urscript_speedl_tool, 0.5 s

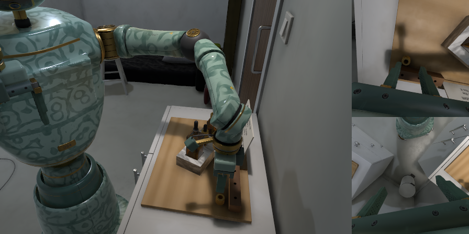R -314 286 378, 0 100 0, 76 0 66, 110. L 120 513 453, 0 100 1, 17 -1 98, 40. Base. Camera 600, 0 56 83, 100 0 0

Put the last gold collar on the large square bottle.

speedl(in_tool([-0.001, 0.000, 0.000, 0.00, 0.00, 0.00]), a=5) # right
rq_move(0) # right
speedl(in_tool([-0.008, -0.014, 0.049, 0.00, 0.01, 0.00]), a=5) # left
rq_move(161) # left
set_base([0.000, 0.000, 0.000])
